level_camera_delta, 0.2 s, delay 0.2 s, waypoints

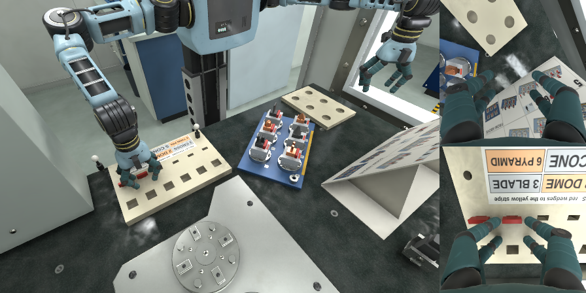R -235 506 379, 1 100 0, 85 0 53, 37, tips 19 -27 131, 19 26 131, -19 26 131, -19 -26 131. L 477 348 596, 1 100 0, 99 -1 -11, 60, tips 19 38 131, 19 -38 131, -19 -38 131, -19 38 131. Base. Camera 548, -2 71 70, 100 2 0

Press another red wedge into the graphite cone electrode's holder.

R500502500501500501488t500508500i500494500m500492500r500508500 L501500500499499499501t500500500i500500500m500500500r500500500 B500500500
